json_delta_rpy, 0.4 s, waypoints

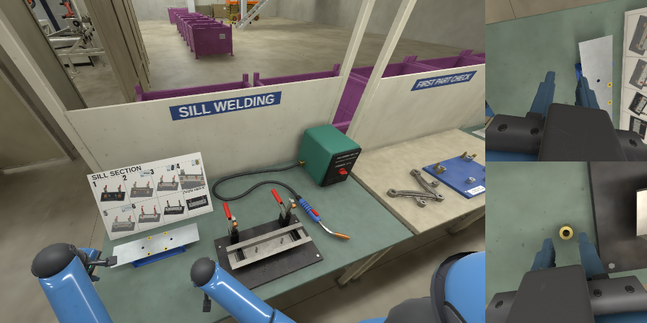R 395 67 62, 26 3 -97, 15 -99 1, 36. L 431 418 198, 24 13 -96, 95 -22 21, 32. Base. Camera 114 -14 887, 74 -14 -66, -18 -98 0

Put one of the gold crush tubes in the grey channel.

{"right": {"position": {"x": 1.7, "y": -0.3, "z": -5.4}, "rotation": {"roll": 0.3, "pitch": -0.1, "yaw": 0.0}}, "left": {"position": {"x": -0.2, "y": -0.9, "z": 0.6}, "rotation": {"roll": 0.3, "pitch": 0.0, "yaw": 0.0}}, "base": {"forward": 0.0, "left": 0.1, "turn_left": 0.0}}
